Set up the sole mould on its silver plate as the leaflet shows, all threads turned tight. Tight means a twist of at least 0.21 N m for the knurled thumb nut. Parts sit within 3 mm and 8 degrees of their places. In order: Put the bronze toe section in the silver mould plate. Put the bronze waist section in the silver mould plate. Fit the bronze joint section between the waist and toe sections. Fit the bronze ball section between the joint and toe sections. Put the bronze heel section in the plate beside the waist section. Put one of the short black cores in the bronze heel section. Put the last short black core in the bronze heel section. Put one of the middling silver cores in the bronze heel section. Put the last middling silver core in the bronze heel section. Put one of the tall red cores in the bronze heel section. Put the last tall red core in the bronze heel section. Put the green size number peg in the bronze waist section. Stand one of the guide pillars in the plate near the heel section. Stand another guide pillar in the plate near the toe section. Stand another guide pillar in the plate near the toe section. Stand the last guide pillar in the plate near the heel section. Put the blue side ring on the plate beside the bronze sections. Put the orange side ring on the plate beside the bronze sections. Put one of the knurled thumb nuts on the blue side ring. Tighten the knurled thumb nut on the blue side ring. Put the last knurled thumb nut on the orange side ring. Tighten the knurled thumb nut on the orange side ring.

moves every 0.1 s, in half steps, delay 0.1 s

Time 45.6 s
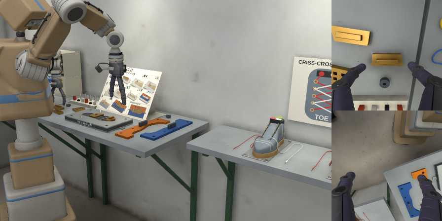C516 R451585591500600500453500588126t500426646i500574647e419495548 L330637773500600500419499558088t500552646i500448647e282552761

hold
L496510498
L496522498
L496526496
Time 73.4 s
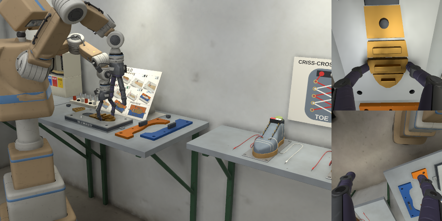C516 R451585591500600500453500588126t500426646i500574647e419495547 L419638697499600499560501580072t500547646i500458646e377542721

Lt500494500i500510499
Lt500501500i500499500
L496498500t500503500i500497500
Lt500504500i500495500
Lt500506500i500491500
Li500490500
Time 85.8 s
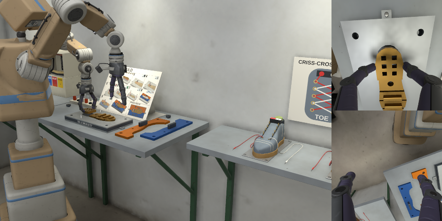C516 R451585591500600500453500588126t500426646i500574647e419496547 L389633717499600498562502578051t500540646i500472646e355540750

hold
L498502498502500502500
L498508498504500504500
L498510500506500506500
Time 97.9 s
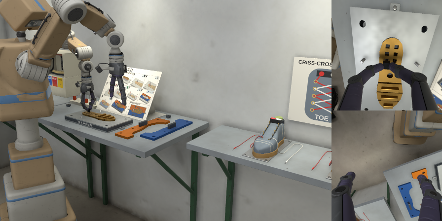C516 R451585591500600500453500588126t500426646i500574647e419495547 L392630713500600500551500586008t500512645i500487645e358538747

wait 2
L498502500500502502500
L500506500498502504500
L500508500
L500508500
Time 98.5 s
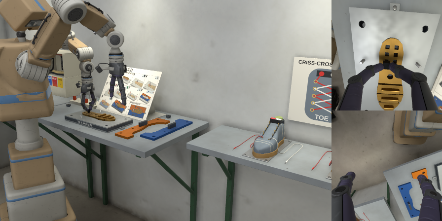C516 R451585591500600500453500588126t500426646i500574647e419495547 L392631713498600499552501585008t500512645i500487645e358538747

L498508500
L498506500
L498504500
hold
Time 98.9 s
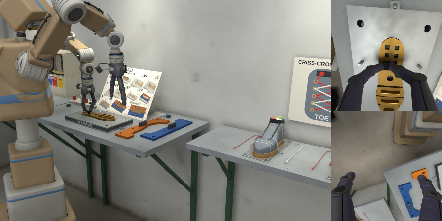C516 R451585591500600500453500588126t500426646i500574647e419495547 L392633713498600499552502585008t500512645i500487645e359540747

hold
hold
L498500500
L498504500
L496506500
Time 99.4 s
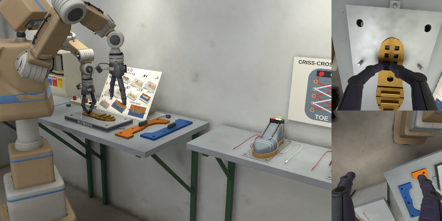C516 R451585591500600500453500588126t500426646i500574647e419495547 L392634713498600499552502585008t500512645i500486645e359540747

L496504500
hold
L498500500
hold
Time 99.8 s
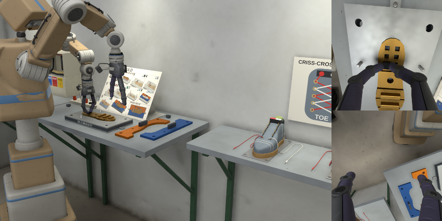C516 R451585591500600500453500588126t500426646i500574647e419496547 L392635713498600499552502585008t500512645i500486645e359541747

hold
Lt500483492i500527486
Lt500494498i500510497
Lt500501500i500499500
Lt500503500i500497500
Lt500505500i500495500
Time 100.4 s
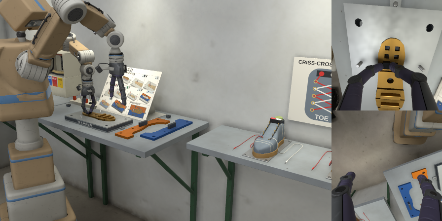C516 R451585591500600500453500588126t500426646i500574647e419495547 L392635713498600499552502585012t500513646i500485646e359541747

Lt500508500i500494500
Li500494500
Li500497500
hold
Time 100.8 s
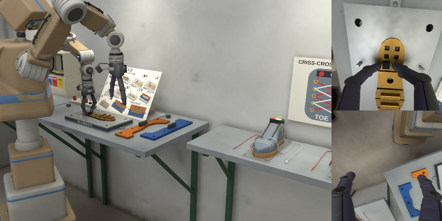C516 R451585591500600500453500588126t500426646i500574647e419495547 L392635713498600499552502585024t500520646i500479646e359541747

hold
L496494500
L496480504500502500500
L495468516
L489464549500508500500e467468520
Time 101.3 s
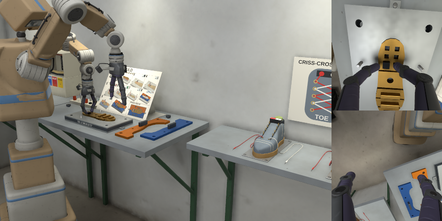C516 R451585591500600500453500588126t500426646i500574647e419495547 L392633714498600499553502585027t500522646i500478646e357539748

L481472581500512500500
L479482602500514500500
L477490608500516500500
L477494610502516498500
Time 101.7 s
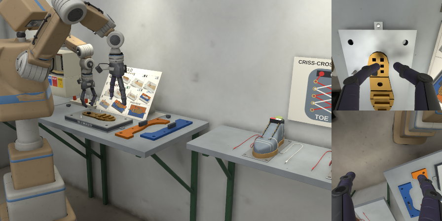C516 R451585591500600500453500588126t500426646i500574647e419496547 L389628728498600499559502581027t500522646i500478646e348535754

L477498610502516500500
L477502610502516500500
L479504608502518498500
L477508610502518498500
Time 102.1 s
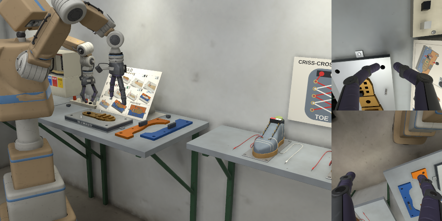C516 R451585591500600500453500588126t500426646i500574647e419496547 L384629755499600499569501572027t500522646i500478646e335537761

L479510608502516500500
L479512604504516500500
L481516600504516498500
L487520571502512498500e510530501
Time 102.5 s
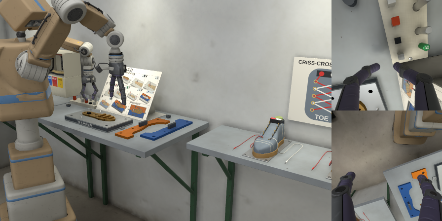C516 R451585591500600500453500588126t500426646i500574647e419496547 L379632777499600499577501564027t500522646i500478646e333539762

L491522545502506500500e516532499
L495514516
L498504502
hold
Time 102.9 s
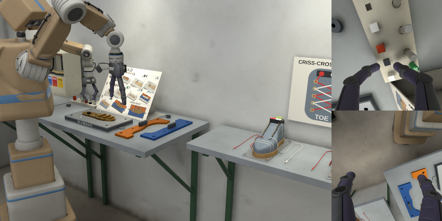C516 R451585591500600500453500588126t500426646i500574647e419495547 L378636786500600500580500561027t500522646i500478646e334543762

hold
hold
hold
L500496496
L500496494
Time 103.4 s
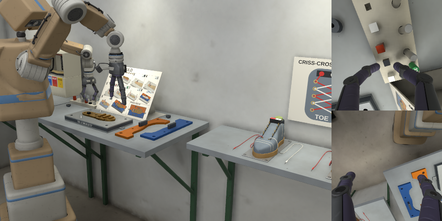C516 R451585591500600500453500588126t500426646i500574647e419495547 L378636786500600500580500561027t500522646i500478646e334543762

hold
hold
hold
L498506498
L498514498500502500500
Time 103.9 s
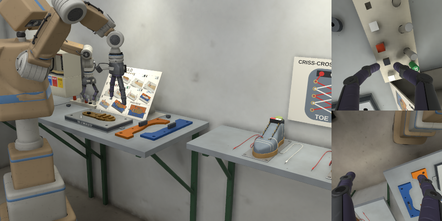C516 R451585591500600500453500588126t500426646i500574647e419495547 L378636785500600500580500561027t500522646i500478646e334543762

L498518498
L500514498
L500510498
L498506498
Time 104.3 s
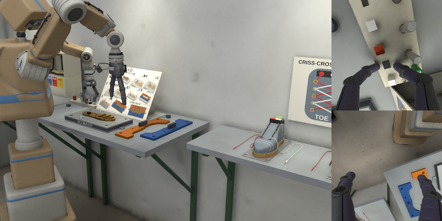C516 R451585591500600500453500588126t500426646i500574647e419495547 L378640785500600500580500560027t500522646i500478646e335546762

L498502498
Li500501500
Lt500495499i500508498
Lt500490497i500515496
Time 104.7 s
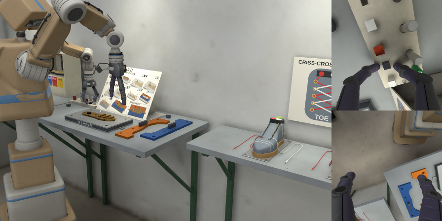C516 R451585591500600500453500588126t500426646i500574647e419495547 L378640785500600500580500560025t500521646i500479646e335546762

Lt500485495i500522492
Lt500479490i500529485
L498494498t500479490i500528484
L498480498t500479490i500529484
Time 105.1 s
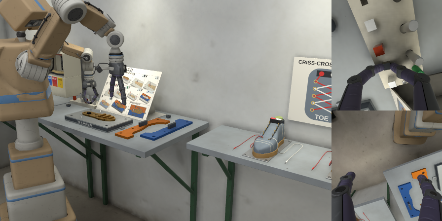C516 R451585591500600500453500588126t500426646i500574647e419495547 L378641785500600500580500560009t500514644i500488644e335546762

L500462494500502500500
L502448476500512500500
L507446455500524500500
L510454443500532500500
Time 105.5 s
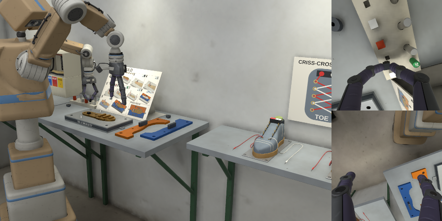C516 R451585591500600500453500588126t500426646i500574647e419495547 L379632781500600500585500553009t500513644i500488644e332541762

L512468437500536500500
L514480435500538500500
L514484435500538500500
L514488435498538502500
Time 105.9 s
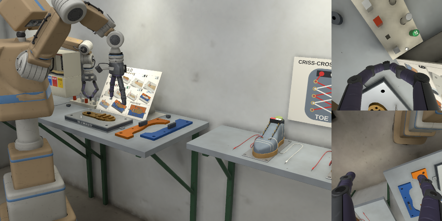C516 R451585591500600500453500588126t500426646i500574647e419495547 L382627770501600501595499531009t500513644i500488644e332538762

L512490435498538502500
L514490433498538500500
L514492433500538500500
L512494435500538500500
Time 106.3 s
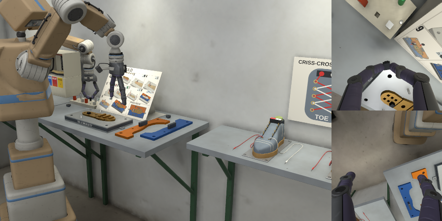C516 R451585591500600500453500588126t500426646i500574647e419495547 L386626755500600501600500501009t500513644i500488644e336535760

L512496435498538500500e529486484
L512496437498538500500
L514498437500538500500
L514500435500538500500
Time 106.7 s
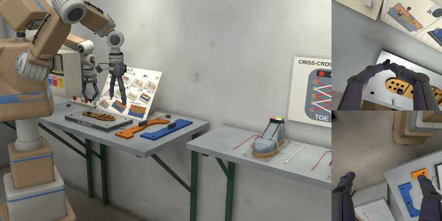C516 R451585591500600500453500588126t500426646i500574647e419495547 L389625743500600501597500477009t500513644i500488644e341533757

L514500435498538500500
L512500435498538500500
L512504435500538500500
L512506437500538500500
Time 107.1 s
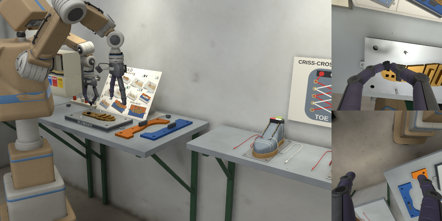C516 R451585591500600500453500588126t500426646i500574647e419495547 L392626728500600501585500448009t500513644i500488644e350533752

L512508439498536500500
L509514451498528500500
L506520464500520500500
L503514482500512500500
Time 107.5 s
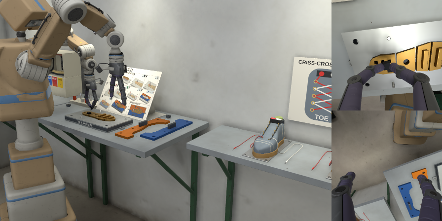C516 R451585591500600500453500588126t500426646i500574647e419495547 L395629718500600500573500432009t500513644i500488644e356534748

hold
L496498500
hold
L496496500502500496500
